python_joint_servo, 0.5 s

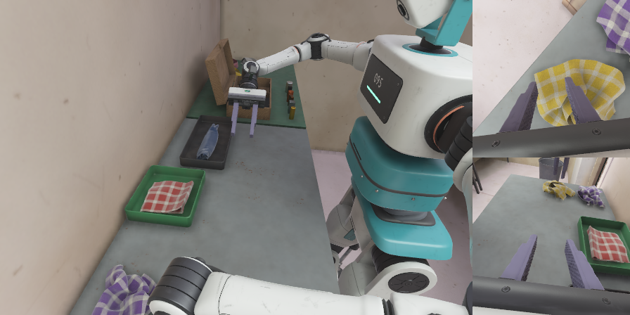R joints 78 63 -93 96 145 -54 -85, 457 -140 177, 0 86 -50, 100 0 0, 50. L joints 88 67 -105 81 -87 74 63, 472 472 61, 0 -1 -100, 77 -64 0, 49. Torso joints 388. Base. Camera 408 623 624, 7 -81 -58, -99 -12 4
right.servo_j([1.363, 1.104, -1.631, 1.678, 2.536, -0.945, -1.483])
right.gripper.move(0.050)
left.servo_j([1.543, 1.174, -1.832, 1.406, -1.525, 1.287, 1.107])
left.gripper.move(0.049)
torso.move(0.388)
base.move(0.000, 0.000, 0.000)

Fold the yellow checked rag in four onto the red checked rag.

left.servo_j([1.527, 1.165, -1.836, 1.395, -1.536, 1.270, 1.150])
base.move(0.000, 0.000, 0.001)
